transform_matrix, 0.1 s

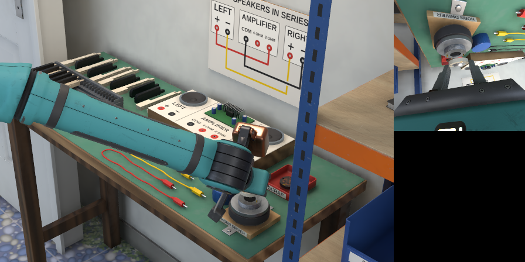R 670 -327 93, 69 28 -66, -37 93 0, 44. Camera -231 -1012 875, 63 59 -50, 69 -72 2
matrix: -0.615 -0.375 0.694 0.670 -0.245 0.927 0.283 -0.327 -0.750 0.004 -0.662 0.093; gripper: 0.044

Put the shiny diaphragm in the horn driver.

matrix: -0.615 -0.377 0.693 0.669 -0.246 0.926 0.285 -0.332 -0.749 0.004 -0.662 0.092; gripper: 0.040
